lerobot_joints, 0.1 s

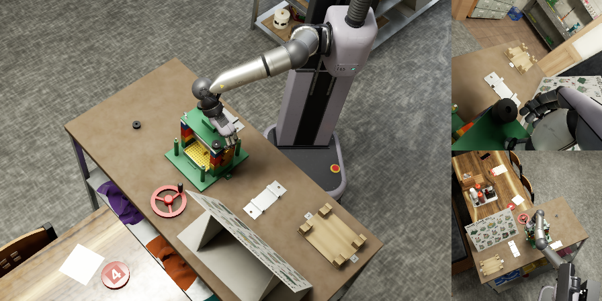R joints 128 14 -69 78 -104 93 57, 429 -455 197, -1 1 -100, 74 67 0, 34, tips 13 16 105, 18 63 105, 3 62 105, -10 62 102. Torso joints 763. Base. Camera 1411 -587 1646, -54 7 -84, 4 100 6
{"j1.pos": 128.1, "j2.pos": 13.7, "j3.pos": -68.8, "j4.pos": 78.2, "j5.pos": -103.6, "j6.pos": 93.3, "j7.pos": 56.9, "grip.pos": 42, "thumb_x.pos": 12.8, "thumb_y.pos": 16.1, "thumb_z.pos": 104.7, "index_x.pos": 17.5, "index_y.pos": 62.5, "index_z.pos": 105.3, "middle_x.pos": 3.3, "middle_y.pos": 62.2, "middle_z.pos": 105.3, "ring_x.pos": -10.4, "ring_y.pos": 62.3, "ring_z.pos": 102.1, "t1.pos": 763.0, "forward.pos": 0.0, "left.pos": 0.0, "turn_left.pos": 0.0}

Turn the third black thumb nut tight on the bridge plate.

{"j1.pos": 131.8, "j2.pos": 4.5, "j3.pos": -69.1, "j4.pos": 93.5, "j5.pos": -103.7, "j6.pos": 91.5, "j7.pos": 51.6, "grip.pos": 42, "thumb_x.pos": 12.6, "thumb_y.pos": 16.2, "thumb_z.pos": 104.7, "index_x.pos": 17.4, "index_y.pos": 61.9, "index_z.pos": 105.1, "middle_x.pos": 3.6, "middle_y.pos": 62.2, "middle_z.pos": 105.3, "ring_x.pos": -10.3, "ring_y.pos": 62.7, "ring_z.pos": 102.3, "t1.pos": 763.1, "forward.pos": 0.0, "left.pos": -0.1, "turn_left.pos": 0.0}
